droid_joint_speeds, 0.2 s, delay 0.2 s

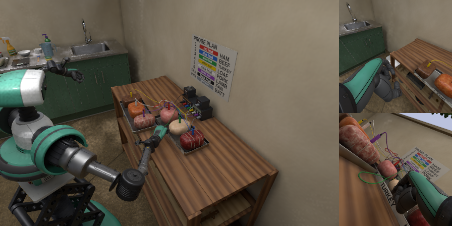R joints 45 67 -63 103 -33 -20 90, 610 -271 50, 69 1 -72, 66 39 64, 0, tips 21 44 80, 18 48 124, 6 43 75, -10 40 66, -22 39 59. L joints 108 92 -85 116 76 -63 80, 512 373 273, 35 -47 -81, -77 -64 4, 12, tips 17 -28 107, 17 -66 107, 7 -44 74, -10 -40 66, -21 -39 59. Torso joints 266. Base. Camera -155 -894 905, 65 49 -57, 60 -80 0

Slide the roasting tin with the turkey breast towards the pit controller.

[-0.15, -0.31, 0.18, -0.34, -0.33, 0.13, 0.14, 1.00, 0.000, 0.000, 0.000, 0.000, 0.000, 0.000, 0.000, 0.000, 0.000, 0.000, 0.000, 0.000, 0.000, 0.000, 0.000, 0.00, 0.01, 0.00, 0.02, 0.00, 0.00, 0.00, 0.88, 0.000, 0.000, 0.000, 0.000, 0.000, 0.000, 0.000, 0.000, 0.000, 0.000, 0.000, 0.000, 0.000, 0.000, 0.000, 0.000, 0.000, 0.000, 0.00]
